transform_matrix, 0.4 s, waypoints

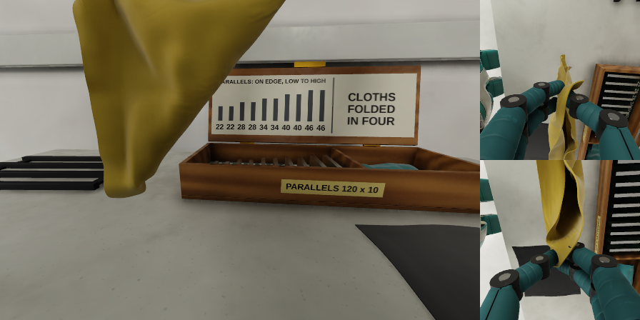R 398 -40 293, 0 0 -100, 100 -1 0, 0, tips 0 -9 146, 12 1 147, -12 2 147. L 394 167 296, 0 -1 -100, 100 0 0, 0, tips 0 9 147, 12 -3 148, -12 -5 148. Base. Head 5 16. Camera 197 8 176, 96 8 -28, 9 -100 0
right matrix: 0.006 1.000 -0.004 0.398 1.000 -0.006 0.001 -0.040 0.001 -0.004 -1.000 0.293; gripper: 0.000; thumb: 0.000 -0.009 0.146; index: 0.012 0.001 0.147; middle: -0.012 0.002 0.147
left matrix: -0.001 1.000 0.004 0.394 1.000 0.001 -0.009 0.167 -0.009 0.004 -1.000 0.296; gripper: 0.000; thumb: 0.000 0.009 0.147; index: 0.012 -0.003 0.148; middle: -0.012 -0.005 0.148
base: 0.000 0.000 0.000
head: 0.086 0.279

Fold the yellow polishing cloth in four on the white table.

right matrix: 0.081 0.997 -0.004 0.398 0.997 -0.081 0.002 -0.037 0.001 -0.004 -1.000 0.296; gripper: 0.001; thumb: 0.000 0.001 0.141; index: 0.012 -0.007 0.143; middle: -0.012 -0.007 0.143
left matrix: -0.002 1.000 0.007 0.394 0.998 0.002 -0.057 0.169 -0.057 0.007 -0.998 0.285; thumb: 0.000 -0.004 0.141; index: 0.012 0.006 0.143; middle: -0.012 0.006 0.144
